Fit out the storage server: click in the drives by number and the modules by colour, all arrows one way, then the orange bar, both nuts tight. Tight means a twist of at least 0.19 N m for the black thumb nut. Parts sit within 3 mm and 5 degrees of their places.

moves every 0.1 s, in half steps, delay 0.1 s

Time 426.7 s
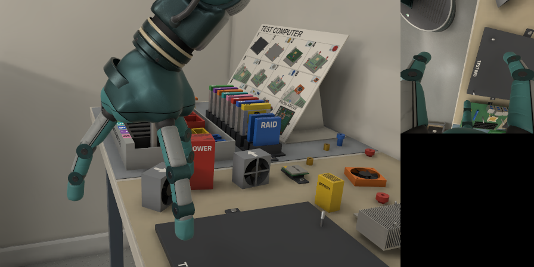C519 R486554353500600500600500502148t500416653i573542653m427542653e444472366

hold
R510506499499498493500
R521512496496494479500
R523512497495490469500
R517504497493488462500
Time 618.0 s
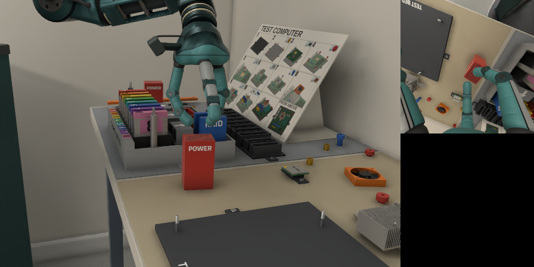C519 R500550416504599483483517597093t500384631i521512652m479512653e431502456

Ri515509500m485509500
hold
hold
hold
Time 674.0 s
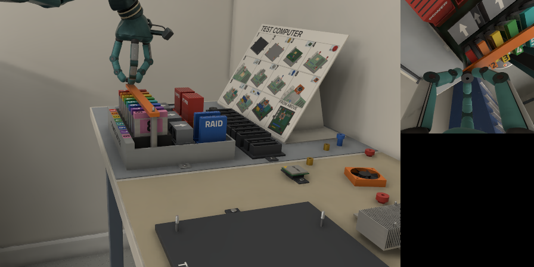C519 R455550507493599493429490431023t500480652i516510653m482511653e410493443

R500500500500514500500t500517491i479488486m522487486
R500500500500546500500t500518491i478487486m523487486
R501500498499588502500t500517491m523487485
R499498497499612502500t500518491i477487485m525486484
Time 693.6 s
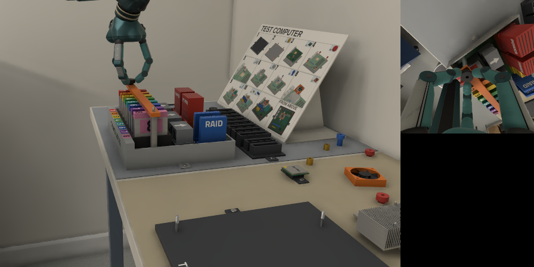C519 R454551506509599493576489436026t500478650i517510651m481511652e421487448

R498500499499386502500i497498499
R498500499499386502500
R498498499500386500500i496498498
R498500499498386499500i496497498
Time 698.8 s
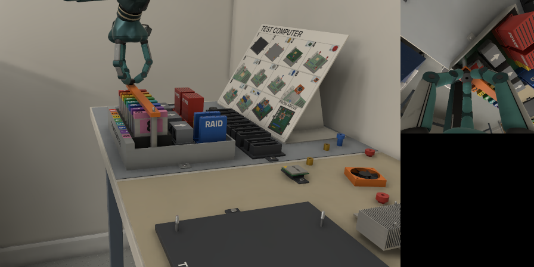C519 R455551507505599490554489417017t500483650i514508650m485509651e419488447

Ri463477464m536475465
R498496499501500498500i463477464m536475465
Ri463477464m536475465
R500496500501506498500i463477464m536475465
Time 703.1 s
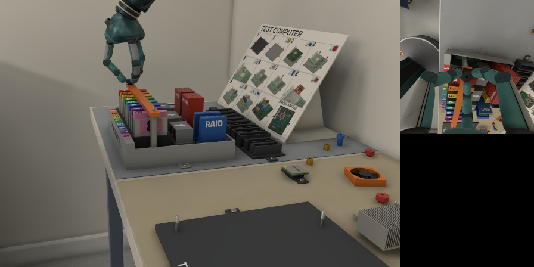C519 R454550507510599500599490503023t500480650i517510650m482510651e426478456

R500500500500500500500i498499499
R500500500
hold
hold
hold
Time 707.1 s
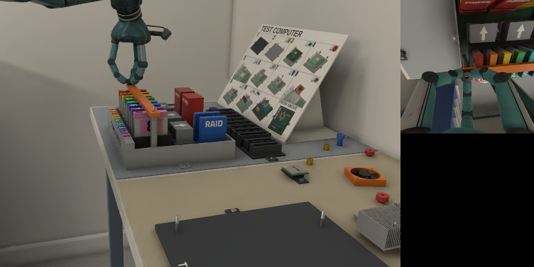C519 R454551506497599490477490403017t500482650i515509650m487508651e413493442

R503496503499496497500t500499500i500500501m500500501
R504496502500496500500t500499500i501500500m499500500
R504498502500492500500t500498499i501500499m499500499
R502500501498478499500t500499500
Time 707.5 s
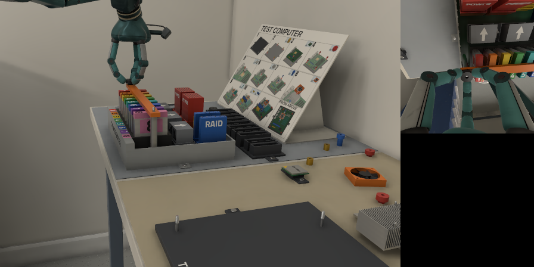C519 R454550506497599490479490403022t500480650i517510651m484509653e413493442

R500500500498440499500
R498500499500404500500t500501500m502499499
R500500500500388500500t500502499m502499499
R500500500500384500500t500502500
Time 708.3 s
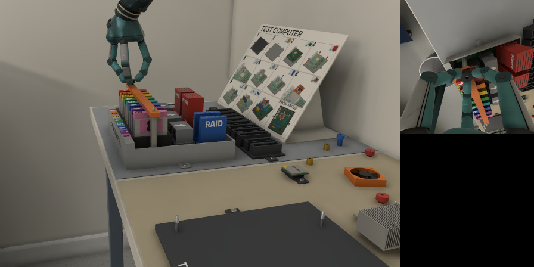C519 R454550507510599497592489463023t500480650i517510650m483510652e422484450

R498500499497432501500m504498499
hold
R498500499500496500500m504498498
hold
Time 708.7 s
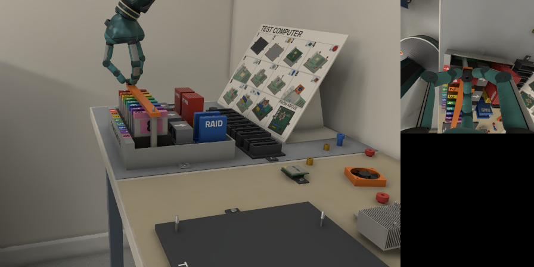C519 R454550507511599500599489503022t500480650i517510650m484509652e426478456

R501500498t500502499
Rt500500499i501500500m503499498
hold
hold
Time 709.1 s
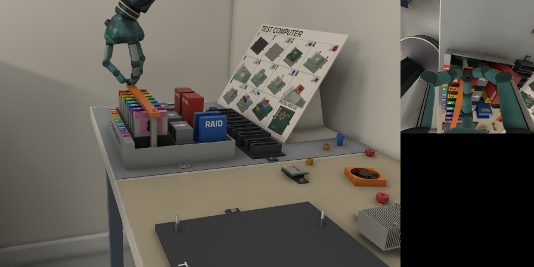C519 R454550506511599500599489503023t500480650i518510650m484509651e425478456

Rm502499499
hold
Rt500500501m501499499
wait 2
Rt500495502i502501502m498501501
R500500500500502500500i497498502m497502502
Rt500502500i496498499m504498499
R500500500500504500500t500519492i479488487m522487487
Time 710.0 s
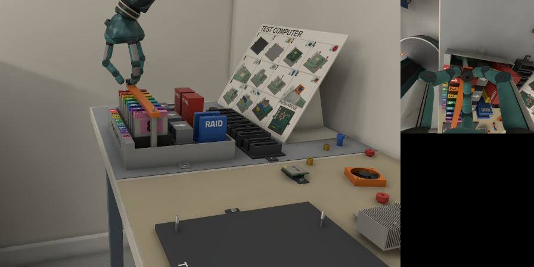C519 R454550506511599500599489502027t500475652i518511652m482510652e425478456

R500500500500508500500t500532482i466480471m536479470
R497498501500516500500t500531480i463479467m537478466
R500498500500530500500t500524486i469482476m532482474
R500498500500544500500t500524486m533481473
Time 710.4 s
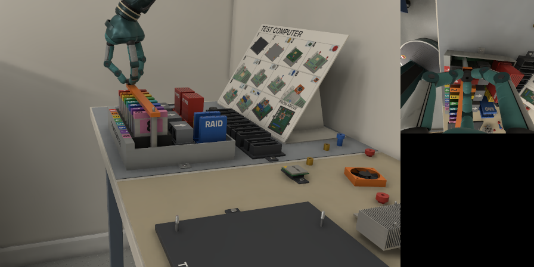C519 R454551507511599499599489493018t500483650i515509650m485508650e425479455

R500496500500556500500t500527483i466481471m536479468
R499498502501566498500t500531479i463479466m539478463
R498498504501570498500
R498498504503570499500i464480467m537479464
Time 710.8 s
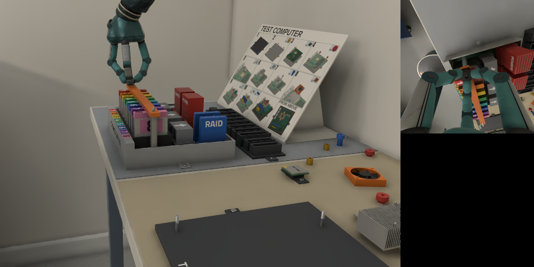C519 R455551506509599494587489452017t500481650i514508649m487507650e423483451

R500498504501570498500t500532478i464480468
R499502506500566500500t500533477i467481471m535480466
R499504506502542501500t500534477m534480468
R499504506
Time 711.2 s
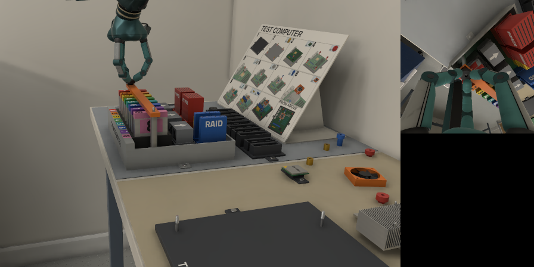C519 R454550506506599490555489417015t500480650i513507648m489506649e419488447

R499504506503504499500t500533478i466480469m535480467
hold
hold
R501504507502540501500
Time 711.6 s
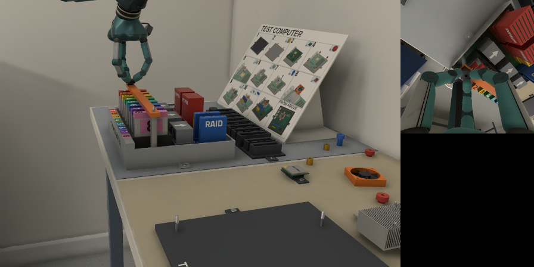C519 R454550506506599490553489416015t500480651i513507648m489506649e419489446

R501504507502574501500
R501504507503556499500
R501506507503522499500
Rt500527482i466480467m535480465
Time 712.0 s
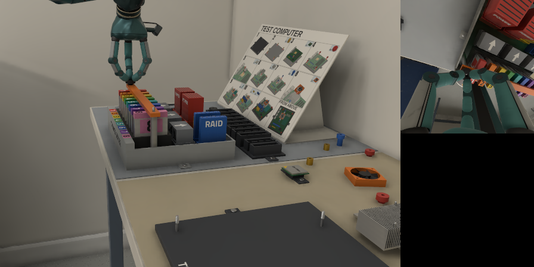C519 R454549506502599490522489403011t500485648i512507649m489507649e416491444

hold
Ri466481468m535480466
Rt500519489i474485479m527485478
Rt500503499i493496495m507496495
Rt500490504i508505502m491505502
Rt500488505i511506503m488507503
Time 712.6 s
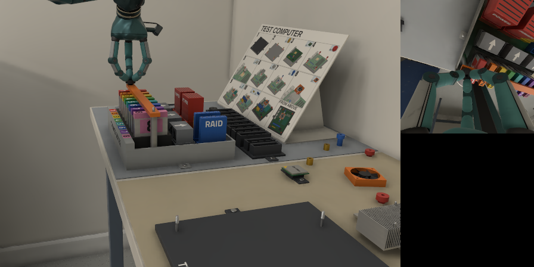C519 R454549506502599490521490403012t500485648i513507649m488507649e416491444

Rt500485506i512507504m486508504
hold
Rt500499500i502501501m498501501
Rt500502499i499499500
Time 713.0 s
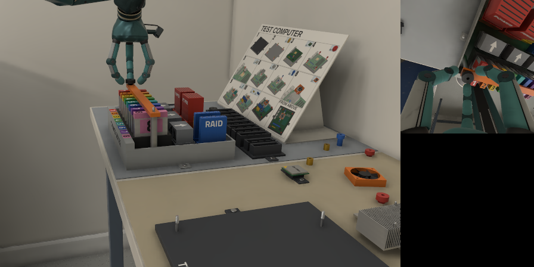C519 R455551507502599490521490403040t500471653i524514653m475514653e416491444

Rm502499500
hold
hold
R503474499500488500500
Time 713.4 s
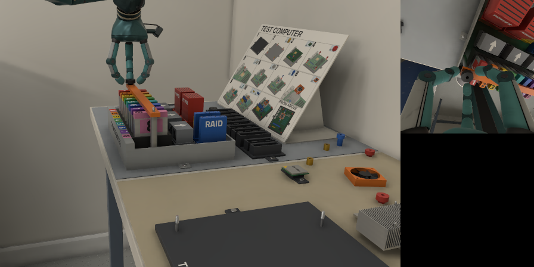C519 R454550507502599490521490403036t500474652i523513653m477513653e416491444

R504450500500470500500
R506452501501450498500
R509468500502434496500
R511482500502426495500
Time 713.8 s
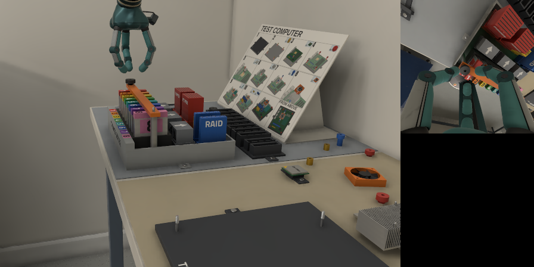C519 R456542507506599492546490412036t500474652i523513653m477513653e418489445

R511492500502424495500
R511498500501424494500
R509498500501426492500
R508498501501426492500
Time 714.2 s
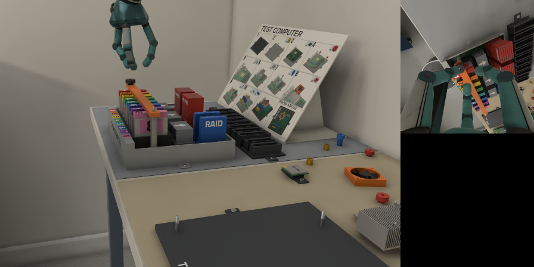C519 R458540507514599499586487451036t500474652i523513653m477513653e422485448

R511500500500426489500
R513500501504432477500
R511502500509438465500
R507502499514440460500
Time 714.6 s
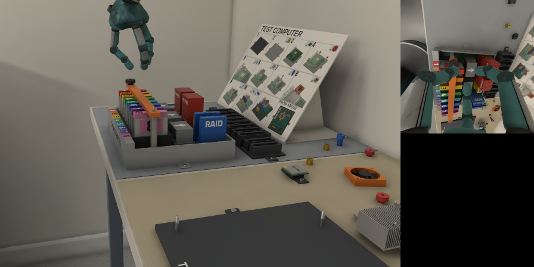C519 R461540508525596511597475500036t500474652i523513653m477513653e423484451

R505500498513438462500
R505500498507434466500
R506502501499432469500
R506502501493430473500
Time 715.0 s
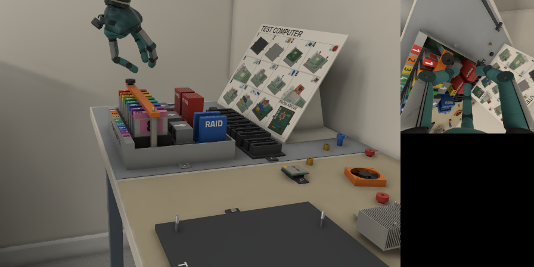C519 R463540508539586534577450540036t500474652i523513653m477513653e415491444

R506502501487430475500
R506500501483430479500
R506498501476430485500
R507498503471430491500
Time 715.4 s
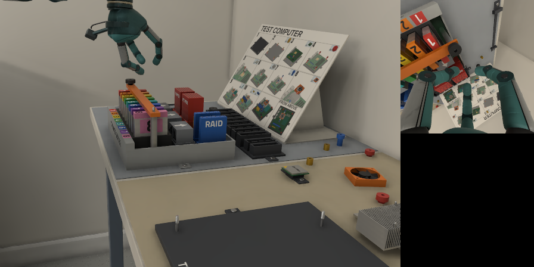C519 R464540508532584544536446576036t500474652i523513653m477513653e413493443

R506498505469434497500
R508500506462442507500
R511500505457448511500
R511498505467450505500
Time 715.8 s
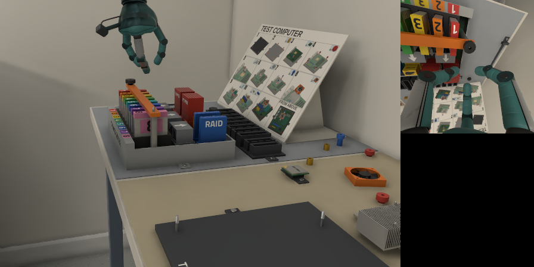C519 R465540508512594532495469595036t500474652i523513653m477513653e418486451

R512498503478446495500
R511498500486436492500
R510498502490428493500
R510500502489426495500
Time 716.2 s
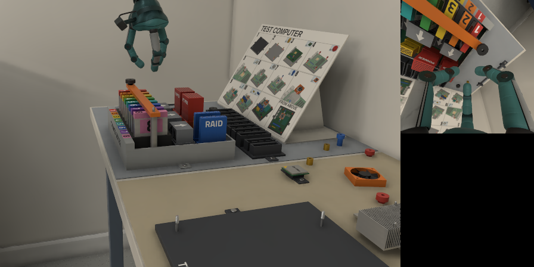C519 R468540509503598519453484587036t500474652i523513653m477513653e421479458

R510500502489426495500
R510502502489426495500
R510502502490426498500
R511498500492424499500
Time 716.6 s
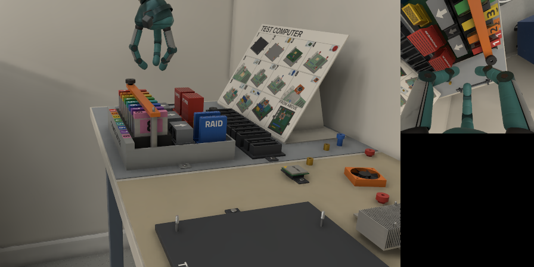C519 R470540509497599511413492549036t500474652i523513653m477513653e419481457

R511498500492426499500
R511502500494426499500
R512504503494424499500
R510508502496424500500
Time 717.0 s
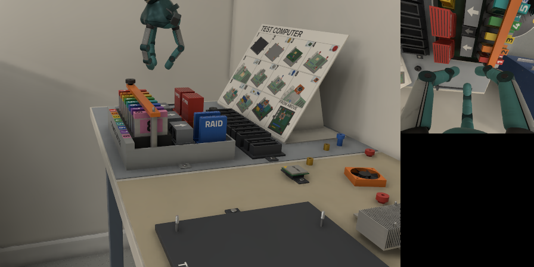C519 R472540509493600503400494495036t500474652i523513653m477513653e420483454

R510514502496428500500
R509526500498440499500
R507534499500456500500
R503524499500478500500
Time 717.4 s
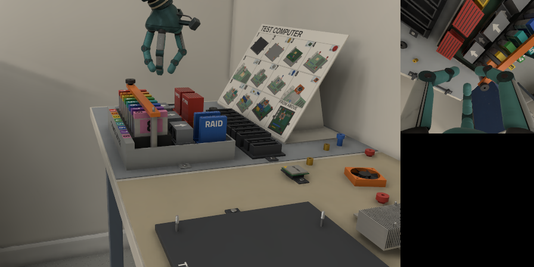C519 R474545510494600497414493449036t500474652i523513653m477513653e421484451

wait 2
R500500500500500500500
hold
R500500500
B507500498
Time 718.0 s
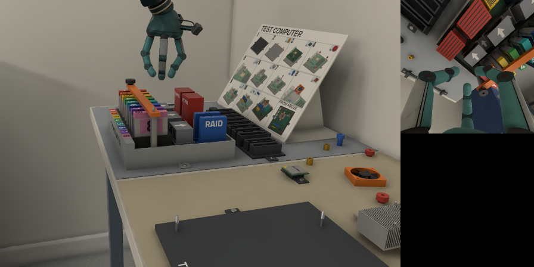C519 R475547510494600496418493444036t500474652i523513653m477513653e422484451

B519500494
B533500490
B544499487
B553499484
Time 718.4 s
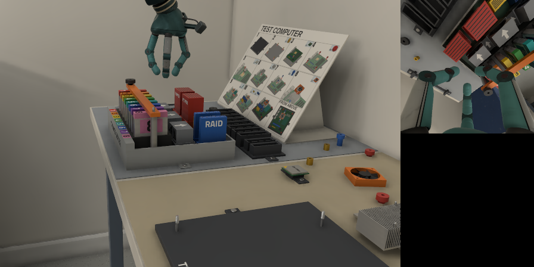C519 R478546514494600497417494445036t500474652i523513653m477513653e425484457

B559499483
B562499483
B561499483
B557499484
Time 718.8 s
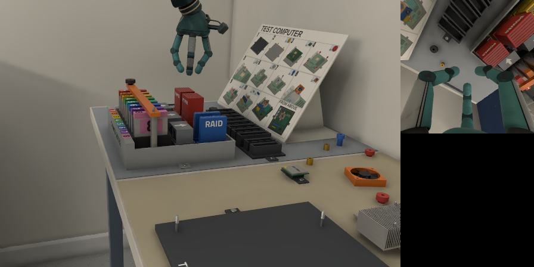C519 R494547533494600497414493449036t500474652i523513653m477513653e438484478

B550499485
B541499488
B530500492
B517500496
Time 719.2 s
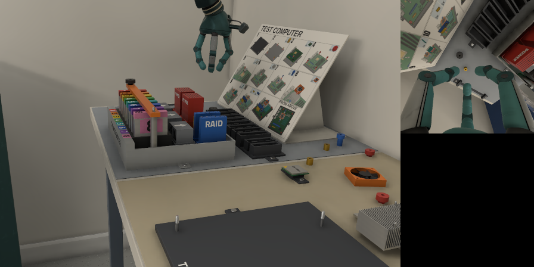C519 R509547549493600496412493453036t500474652i523513653m477513653e450484496

hold
hold
hold
hold
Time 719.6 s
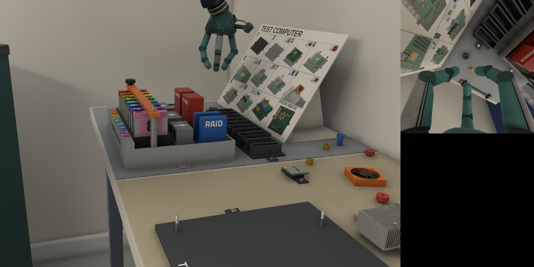C519 R512547552494600497412493454036t500474652i523513653m477513653e452484499

hold
hold
hold
hold
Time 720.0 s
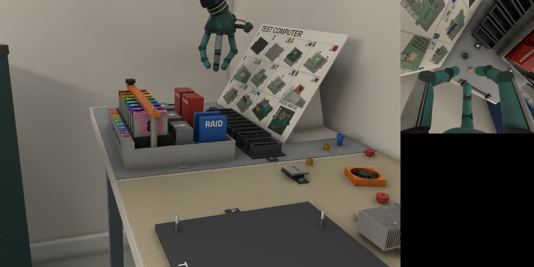C519 R512547552494600497412493454036t500474652i523513653m477513653e452484499

hold
R498502499
R500516500e500514500
R502532501e500532500
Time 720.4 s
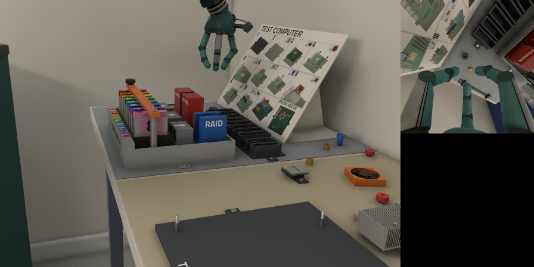C519 R511547551494600497412493454036t500474652i523513653m477513653e452484499

R502544501e500542500
R500552500e502542501
R500548500e500540500
R500542500e500540500
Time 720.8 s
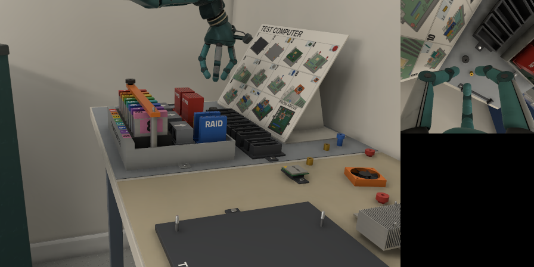C519 R512556551494600497412493454036t500474652i523513653m477513653e452492499

R500538500e500542500
R500540500e500542500
R500534500e498542499
R500522500e498536499
